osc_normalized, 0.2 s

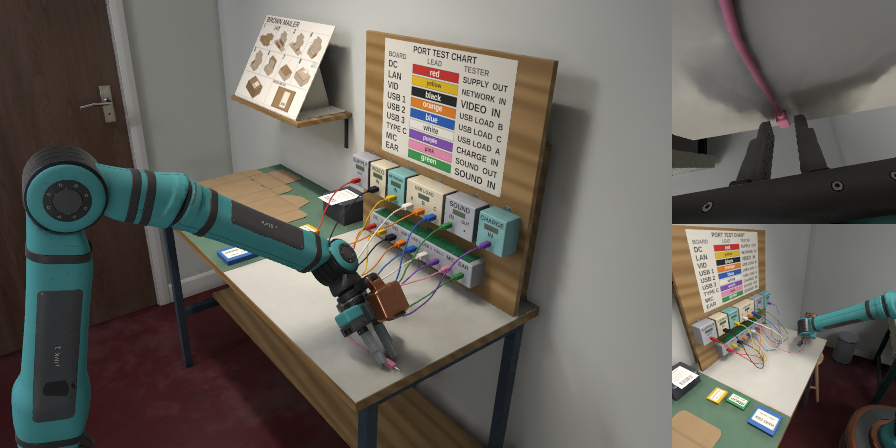R 656 -309 23, 2 -73 -69, 100 2 0, 23. Base. Camera -30 -951 781, 58 68 -44, 76 -65 -1

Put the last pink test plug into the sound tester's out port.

[-0.001, 0.003, -0.009, 0.000, 0.000, 0.000, 0.59, 0.000, 0.000, 0.000]
